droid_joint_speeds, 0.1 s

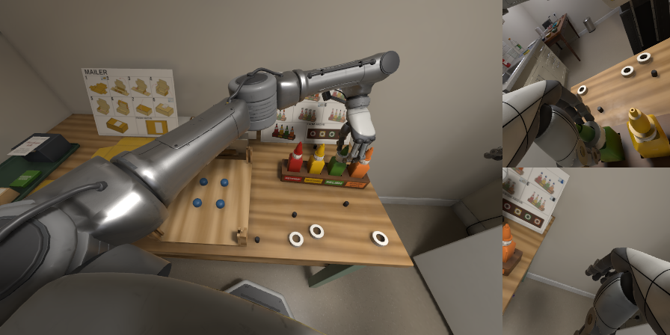R joints 51 105 -42 108 -87 59 -155, 538 -440 247, 0 0 -100, 100 0 0, 104, tips 9 -10 133, 25 112 135, 6 113 135, -11 113 131. L joints 93 8 -64 47 121 -96 -87, 621 -138 135, 0 1 -100, 85 53 0, 37, tips 14 -21 134, 26 -75 136, 7 -74 136, -11 -47 60. Torso joints 696. Base. Camera 129 22 532, 62 22 -75, 33 -94 0

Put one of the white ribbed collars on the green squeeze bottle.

[0.22, 0.02, -0.20, 0.01, 0.01, 0.01, 0.01, 0.00, 0.000, 0.000, 0.000, 0.000, 0.000, 0.000, 0.000, 0.000, 0.000, 0.000, 0.000, 0.000, -0.02, 0.50, -0.35, 0.81, 0.31, 0.89, 0.92, 0.64, -0.002, 0.009, 0.001, 0.003, -0.012, 0.002, 0.000, -0.011, 0.002, 0.000, 0.000, 0.000, -0.010, 0.000, 0.000, 0.00]
